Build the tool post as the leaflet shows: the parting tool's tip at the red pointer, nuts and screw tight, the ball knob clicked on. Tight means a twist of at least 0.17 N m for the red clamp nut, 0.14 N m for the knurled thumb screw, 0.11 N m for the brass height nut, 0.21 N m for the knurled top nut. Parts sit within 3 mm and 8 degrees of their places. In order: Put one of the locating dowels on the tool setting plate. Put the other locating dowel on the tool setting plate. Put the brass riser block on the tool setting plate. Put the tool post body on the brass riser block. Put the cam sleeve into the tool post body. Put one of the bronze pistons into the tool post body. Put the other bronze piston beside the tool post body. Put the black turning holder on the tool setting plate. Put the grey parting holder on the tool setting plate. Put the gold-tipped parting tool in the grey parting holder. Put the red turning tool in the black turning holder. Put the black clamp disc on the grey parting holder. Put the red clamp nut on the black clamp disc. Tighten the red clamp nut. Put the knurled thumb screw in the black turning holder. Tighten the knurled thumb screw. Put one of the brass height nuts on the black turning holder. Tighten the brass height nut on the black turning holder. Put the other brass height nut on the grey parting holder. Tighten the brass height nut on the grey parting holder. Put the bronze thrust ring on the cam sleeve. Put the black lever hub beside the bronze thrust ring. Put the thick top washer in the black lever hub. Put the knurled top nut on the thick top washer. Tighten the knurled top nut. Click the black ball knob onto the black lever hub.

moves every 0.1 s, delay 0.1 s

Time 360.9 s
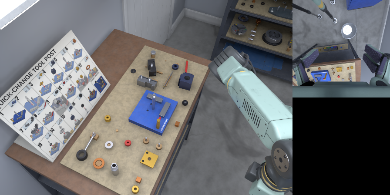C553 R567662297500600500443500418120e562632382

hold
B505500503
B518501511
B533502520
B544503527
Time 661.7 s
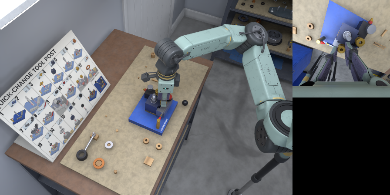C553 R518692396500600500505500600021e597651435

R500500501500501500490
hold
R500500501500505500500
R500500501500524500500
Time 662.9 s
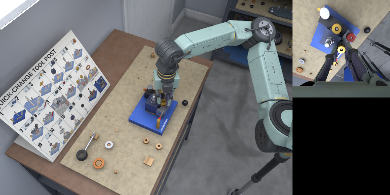C553 R518693396500600499600500500021e600643432

R500500500500555500500e501498499
R500500500500544500500
R500500500500531500510
R500500500500517500506
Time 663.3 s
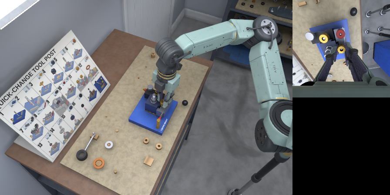C553 R518693396500600500574500433021e601641432

hold
hold
R500500500500496500500
R500500500500476500500
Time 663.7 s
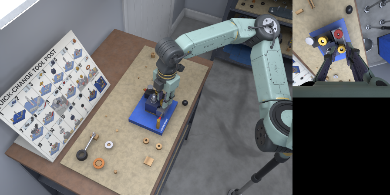C553 R518693396500600500568500427027e602639431

R500500500500455500500e492523509
R500500500500446500500
R500500500500444500500
R500500500500444500500
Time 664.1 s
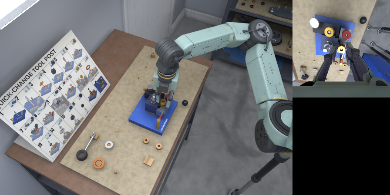C553 R518692396500600499599500483027e599647434

R500500500500443500500e495508502
R500501500501444500500e497502500
R500500499501444500500e499497499
R500500499500445500500e500497499
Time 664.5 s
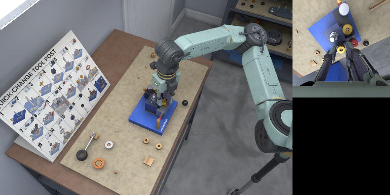C553 R518693396500600500577500564027e597652435

R500500500500446500500e502498500
R501500500500456500500
R500500500500468500487
R500500500500483500500
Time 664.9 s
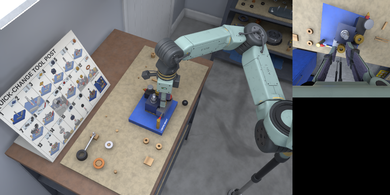C553 R518693396500600500515500599027e597652435

hold
hold
hold
hold
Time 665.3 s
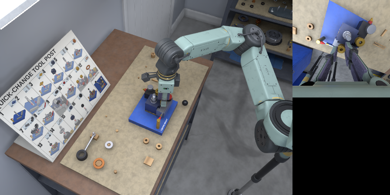C553 R518693396500600500505500600021e596653436

R500500501500500500490
hold
R500500501500504500500
R500500500500524500500
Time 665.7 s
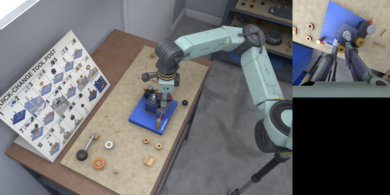C553 R518693396500600500506500600021e596653436

R500500500500545500500
R500500501500554500500
R500500501500556500500
R500500501500556500500e504489496
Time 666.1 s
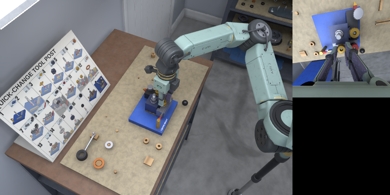C553 R518693396500600500566500575021e599647434

R500500500500556500500e502495498
R500500500500557500500e500500500
R500500500500557500500e500500500
R500500500500557500500e500500500
